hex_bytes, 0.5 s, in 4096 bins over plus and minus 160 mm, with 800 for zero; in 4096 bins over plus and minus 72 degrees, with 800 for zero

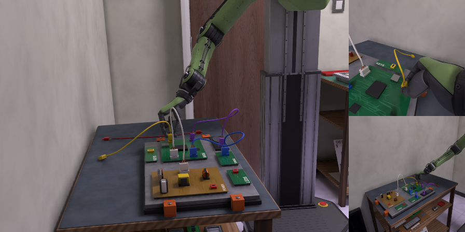R -35 426 1284, 3 91 -42, -99 -2 -13, 5, tips 17 34 124, 15 62 125, 7 45 63, -10 43 56. Base. Camera 1271, -1 27 96, 100 5 0

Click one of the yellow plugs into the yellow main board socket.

7EF7FC8077F77FD804FFF800800800800800800800800800800800800800800800
